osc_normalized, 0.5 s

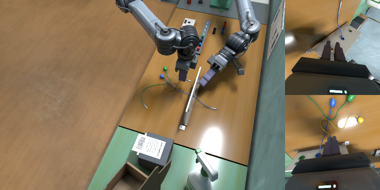R 405 -16 62, 1 -1 -100, -84 55 -1, 3. L 444 60 53, 42 -75 -52, 49 -30 82, 16. Camera 1090 -288 888, -60 9 -79, 18 98 -3

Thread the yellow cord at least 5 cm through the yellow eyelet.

[0.013, 0.038, -0.005, 0.005, 0.011, 0.042, 1.00, 0.000, 0.000, 0.000, 0.000, 0.000, 0.000, 0.65]
